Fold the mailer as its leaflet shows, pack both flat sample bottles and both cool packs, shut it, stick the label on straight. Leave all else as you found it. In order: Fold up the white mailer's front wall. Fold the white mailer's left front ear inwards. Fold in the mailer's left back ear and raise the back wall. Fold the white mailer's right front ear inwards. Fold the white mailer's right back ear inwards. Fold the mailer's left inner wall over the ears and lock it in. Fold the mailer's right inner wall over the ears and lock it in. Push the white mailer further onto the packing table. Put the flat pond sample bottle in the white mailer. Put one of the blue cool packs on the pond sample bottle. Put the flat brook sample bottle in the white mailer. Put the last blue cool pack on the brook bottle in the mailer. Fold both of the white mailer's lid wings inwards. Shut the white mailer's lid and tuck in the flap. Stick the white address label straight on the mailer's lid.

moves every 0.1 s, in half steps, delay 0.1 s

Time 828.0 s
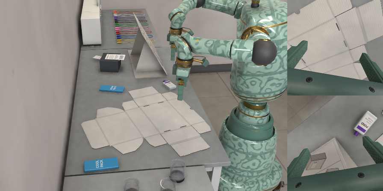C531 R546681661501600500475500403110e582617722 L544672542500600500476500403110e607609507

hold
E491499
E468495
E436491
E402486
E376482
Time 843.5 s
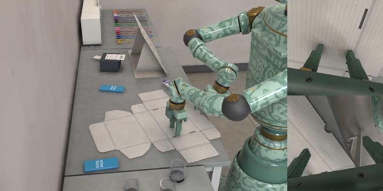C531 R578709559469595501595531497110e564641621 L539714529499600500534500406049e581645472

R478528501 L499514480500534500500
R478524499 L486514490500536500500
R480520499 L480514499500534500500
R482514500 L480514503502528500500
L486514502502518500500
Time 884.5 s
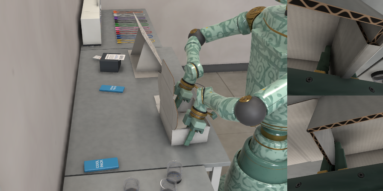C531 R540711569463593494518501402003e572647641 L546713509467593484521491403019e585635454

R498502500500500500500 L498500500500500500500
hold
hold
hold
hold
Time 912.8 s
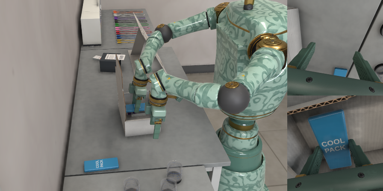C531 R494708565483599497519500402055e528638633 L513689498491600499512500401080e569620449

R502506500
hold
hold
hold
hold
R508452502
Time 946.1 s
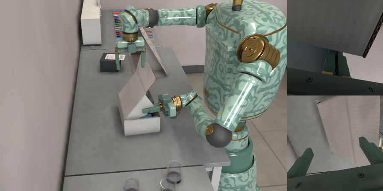C531 R489651559500600500598500519097e509616625 L502686530403508475525505403003e570674474

R532534510
R542552515
R536556510
R522556504 L500502500502500498500
R506558502e508552502
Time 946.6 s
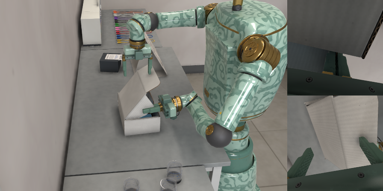C531 R497661561500600500598500519097e510622629 L502687530403507475525504403002e570674474

R498562500
R500568500
R506570500500500504500
R504566502498500508500
R498552502498502510500 L500498500502500498523
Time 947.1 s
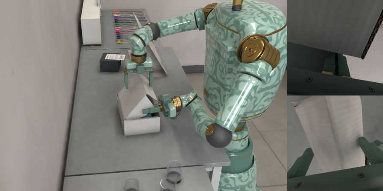C531 R498677561500600500598500520097e512635630 L502687530403508475525505403002e570674474

R496528500
hold
hold
R500502500 L520502504500512496500
L564510513500538490500e511462436
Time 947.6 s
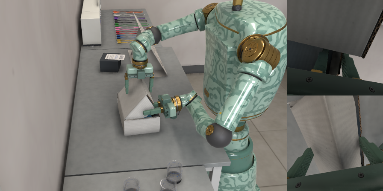C531 R498682562497600499598503519097e514640631 L502687531403509476524505403025e570674474

L584512499500546488500
L560506463500528492500
R500506500498500508500e506518504 L527500444490512500500
R506520502496500524497 L511494448468516512500
R510532502494500536496 L507490458450522517500e497438452
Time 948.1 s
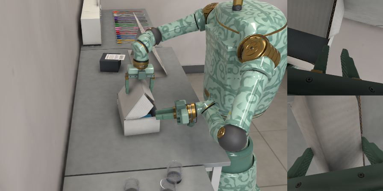C531 R498683562492600498598508519097e515642631 L516688524401514501499499400025e576662455

R512538502492500540500 L508488462444524519500e493436458
R512536502492500534500 L508488468444526521509e498438462
R510528502496500524500 L512490472444526519500e512444462
R510520502498498510500 L516486476444526519500e530452462
R508514502500498494500 L522484480446526519500e548462463
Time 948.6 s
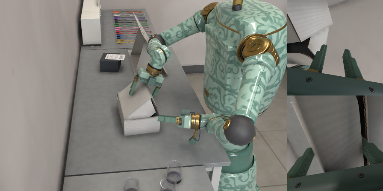C531 R500690562461592493590540517095e521652636 L519685515402502521481448417034e576646444

R504512500502498482504 L526484486446526521500e558466465
R500516500506500476500 L530484490444526521500e562464469
R498518500506500472503 L530482494444526519500e564462471
R498520500506500470500 L532480496444526519500e560460477
R502520500506500464500 L534480498444526521500e556456479
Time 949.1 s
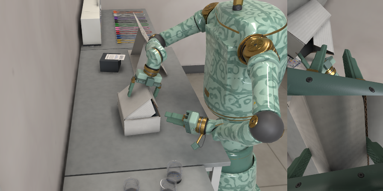C531 R500691562469595494593531518106e520652635 L526681512409501541479413455034e591636435

R510516502507500454500 L534480498446528521500e560454483
R518520504509500448500 L526488496456522515500
R522528506511500450500 L510494498478512508500
R524532506509500456504 L498498500494504502500
R498500500500500498500 L498500500502498498500
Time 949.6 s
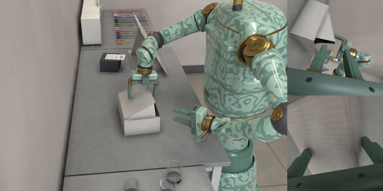C531 R501690562492600498598508519104e517648633 L534678511418509557488401498034e604626431

hold
R498498500500500498494
hold
hold
R500496502500500504494
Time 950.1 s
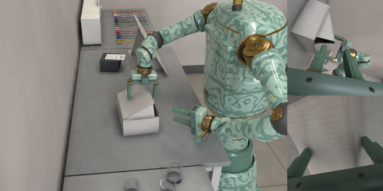C531 R501690562492600498598509519106e517647633 L533678511418509556487401497034e604627431

R498492502498498508487
R494490500498498508500
R490492500498500508495
R486496498498500510500
R488502498498500514500
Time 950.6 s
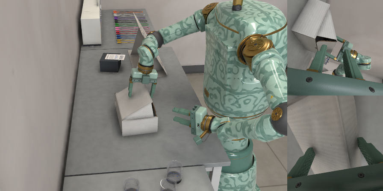C531 R500688562486599497597515519090e517647634 L533678511418509556487401497034e604627431

R492508500496500522500
R498510500496502526500
R500508500496502518500
hold
hold
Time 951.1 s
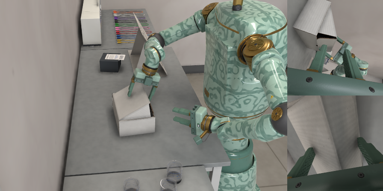C531 R498690562469595494593531518090e519650635 L533678511418509556487401497034e604627431

R500500500
L496500500500500498535
L476504504498496476500
R500500500500500500497 L456510507499490454500
R500500500500500500509 L452508511501490448500
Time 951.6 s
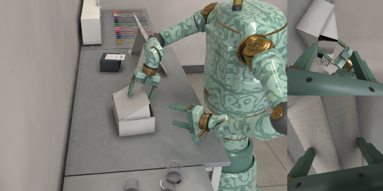C531 R498690562469595494593531518090e519651636 L530679511418519554476403497069e604626431

L458508511501492450500
L460508510501492452500e440472503
L458510509501492452500
L454510509501492448500
L452514509499490444500
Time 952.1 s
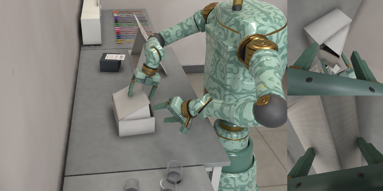C531 R498690562469595494593531518090e519651635 L517681514430553548436423492069e591620432

R500500502500498504507 L450514509499488442500e396430539
R504496502496498518500 L452514513499488440500e393426557
R508492504494496528511 L458514519501490442500e389406577
R506496504 L462512518499490450500e403408589
R502506502 L462510514498490460500e429450571
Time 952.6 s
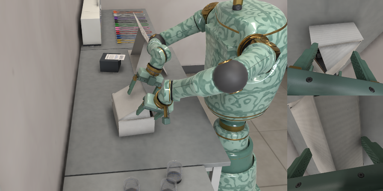C531 R499689562459591491589542519105e521652637 L506684518459580544409461486069e563600444

R500510498502500496506 L466510514498490464500e453504541
R500510496502500494500 L470524520500492462500e458550527
R498512498 L472538528502494462500e452564535
L480532526502496474500e464544532
Le486516514
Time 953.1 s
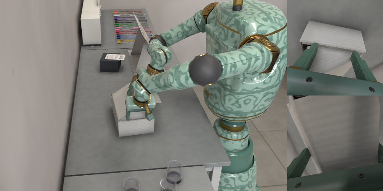C531 R499690562458591491588543519110e521654637 L496690523487590541402495479069e548602457

L500502502500498498500
hold
R502506500
R512492502502500490500 L498506500
R522474504504500482500 L496512498e500522496
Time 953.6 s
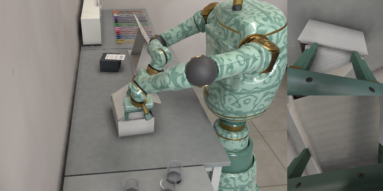C531 R499690562458590491588543520110e522654638 L495692524490591541402500478069e545604459

R526466506506500474500 L496516500500502500500e500526496
R524466504506500470500 L498514502e500522498
R518470504506500466500 L500510504
R512474502506500466500 L500508502
R506484502506500478500 L502508502
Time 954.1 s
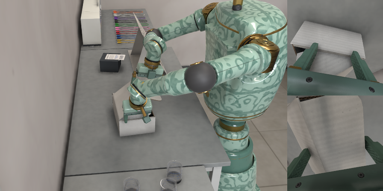C531 R504682563482598496596518521110e517645636 L494695524491591541402500479069e545609459

hold
R500500500500500498500
R500500500
hold
hold
R500488500504500486500
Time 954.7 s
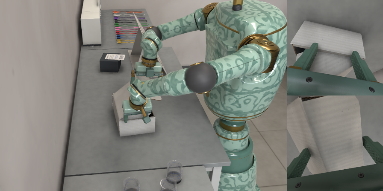C531 R505681563489599497597512521110e515641635 L494695524491590542402500479069e545609459

R500476500506500472500
R490482498506500470500
R480498496504500478500
R476516496500500496500e504520486
R476528494496500514496
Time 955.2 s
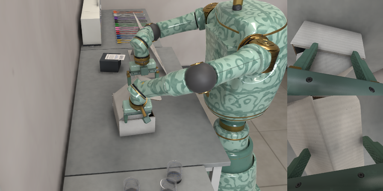C531 R503678563508600502597492521110e513636631 L494695524491590542402500479069e545609459

R476530496496502518500
R474524496498502514492
R476518496
R478516496500500502492
R482512496
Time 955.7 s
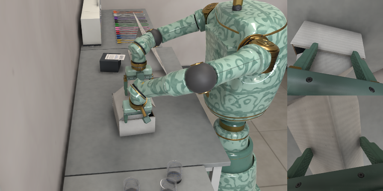C531 R497685562498600500598502521100e515643630 L494695524491590542402499479069e545609459

R486512498498500502500
R494514498498500512500
R502518500496500522500
R508522502494500526500
R508522502494500526500
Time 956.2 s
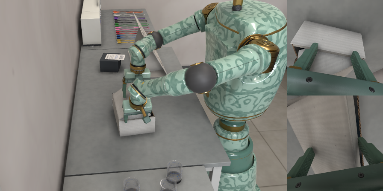C531 R494688561490600498597510521092e517647630 L494695524491590542402500479069e545609459

R506518502496500522500
R504514500496500514500
R502508500498500506500e512516504
hold
hold
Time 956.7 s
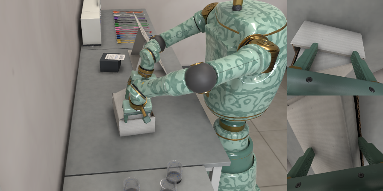C531 R496692561475597494594526520092e521653634 L494695524491590542402500479069e545609459

hold
R498506500502500494504
R498508500502500488508
R498510500504500482500
R500508500504500478506
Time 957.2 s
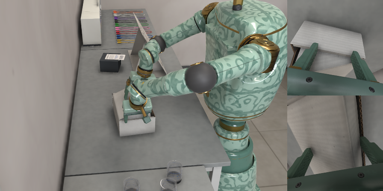C531 R496692561478598495595522520100e520653633 L494695524490590542402499479069e545609459

R500506500506500472500
R506502502506500468504 L504504498498500502466
R512504502506498470500 L512476484498502510500
R516506504504500474500 L522450468500506520500
R520510502504500478500 L532446464500508538500e571482433
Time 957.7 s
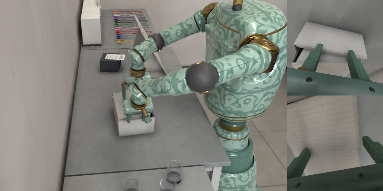C531 R496693562498600500598502521110e518649629 L495695524490591541402498479052e547608457

R520516502504500482500 L542462471499510552500e589520423
R514514502 L544470477501510560500e603546423
L544472479501510562500
L546474483499512562500
L548480485499510562500
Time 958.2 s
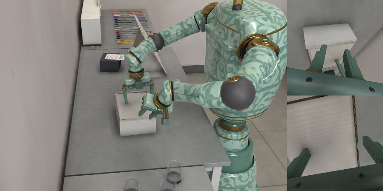C531 R499694562509600502597490521110e518648628 L505683515452577543413453488035e571612438

L546486489501508558500
L544490495501508552500
L542494497499508548500
L540496496499508544500
L540496498499508542500e556526501
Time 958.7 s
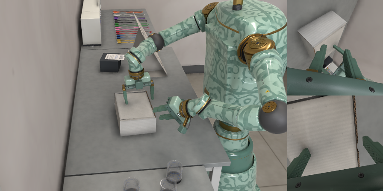C531 R499694562509600502597491521110e518648628 L517679513425545548446416494035e597626432

L540498498497508544500
L542498497499506548500
L542494499499508548500
L530496502500506530500
hold
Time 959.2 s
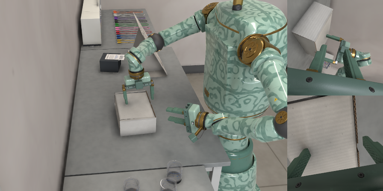C531 R499694562509600502597491521110e518648628 L528678512417516553480402497035e607631432

L500500502500502502500
hold
hold
hold
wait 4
R492468504496500502500
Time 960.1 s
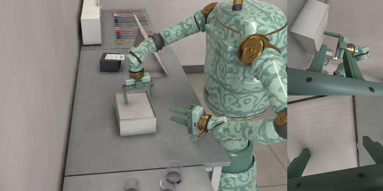C531 R499694562509600502597491521110e518648628 L530678512417509555488401498035e608631432

R476428508492500510460
R460408518490500516460e482456530 L500500502
R452412529490500520460e488464536
R444420539490500520460 L500500500
R443430543490500518500
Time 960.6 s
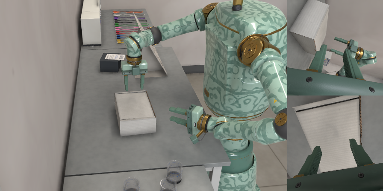C531 R493680565500600496598501521060e515640634 L530678512417509555488401498035e608632432

R466458530494500512500
hold
hold
hold
R500500502
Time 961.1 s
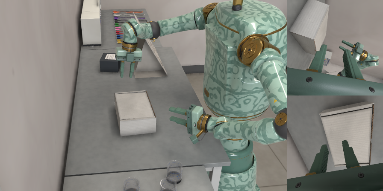C531 R483668571488599490597513520030e514637640 L530678512417509555488401498035e608631432

hold
R500500500
R502500496 B500499500
R502500494 B500497500
R502500494 B500496500
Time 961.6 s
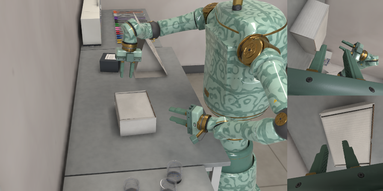C531 R483668571489599490597513521030e514637640 L530678512417509555488401498035e608631432

R502500492 B500495500
R504498488 B500494500
R504498484 B500493500
R504500484 B500492500
R504500482 B501490500
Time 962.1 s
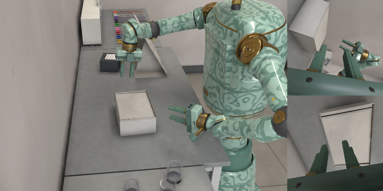C531 R484668571489599490597513521030e513636641 L529678515417509555488401498035e607631435

R504498480 B501489500
R504500478 B500489500
R506500476 B500488500
R508498474 B500487500
R504498474e500504474 B501486500
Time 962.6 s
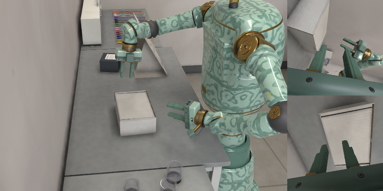C531 R484668571489599490597513520030e511636641 L528678521417509555488401498035e606632441

R504500472 B501485500
R506500470 B501484500
R508498470 B500484500
R508498470 B500484500
R508500468 B500484500
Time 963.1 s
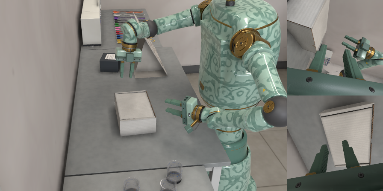C531 R483668571489599490597513520030e510635642 L527678529417509555488401498035e604631449

R506500466 B501483500
R506498466 B501483500
R506498466 B501483500
R508500466 B500483500
R508500468 B500482500
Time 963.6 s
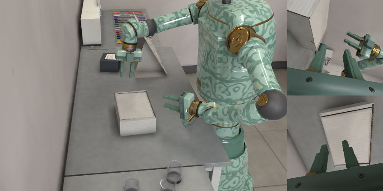C531 R483668571489599491597513520030e508634643 L525678538417509555488401498035e603631457

R508498468 B500483500
R506498470e506502466 B501484500
R506500468 B501484500
R506500468 B501484500
R506498472 B500485500
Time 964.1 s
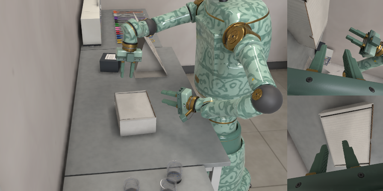C531 R483669571489599491597513520030e508634643 L523678546417509555488401498035e601632466

R506498474 B500485500
R506498474 B500486500
R506498474 B501487500
R506500476 B501488500
R506500478 B500489500
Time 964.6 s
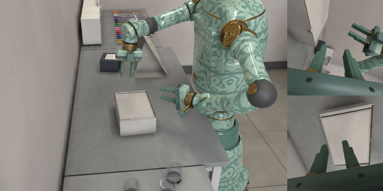C531 R483668572489599490597513520030e509633644 L522678554417509555488401498035e600632474

R504498482 B500490500
R504498482 B500491500
R502500484 B500492500
R504500488 B500493500
R504498490 B501494500
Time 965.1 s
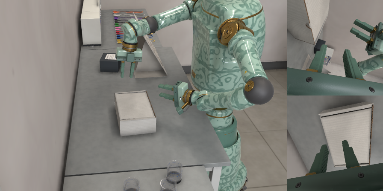C531 R483669572489599490597513521030e510631644 L521678559417509555488401498035e599632479

R502498492 B501496500
R502500494 B500497500
R502500496
hold
hold
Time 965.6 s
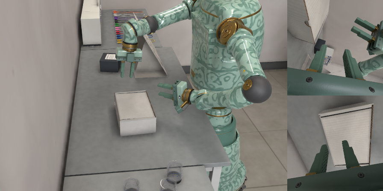C531 R483668572489599490597513520030e510631644 L521678561417509555488401498035e598632481

hold
L485498550498506498500
L471498598494512494500
L465498620492516492500
L465498620492516492500e408566539
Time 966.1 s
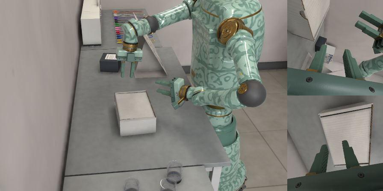C531 R484668572488599490597513520030e510631644 L517678571419511558486401500035e593638483

L467500620494516494500e391556549
L467506620492516494500e385544559
L465508618492516492500e383532569
L463512616492516492500e385520577
L461514616492514492500
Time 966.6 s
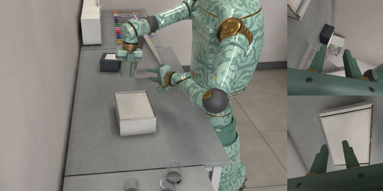C531 R483668572488599490597513520030e510631644 L507679603429520568481402509035e565653497

L459514614492514492500
L455516611492516492500
L451518607492516492500
L443520603492514492500e421468599
L439522601492514492500
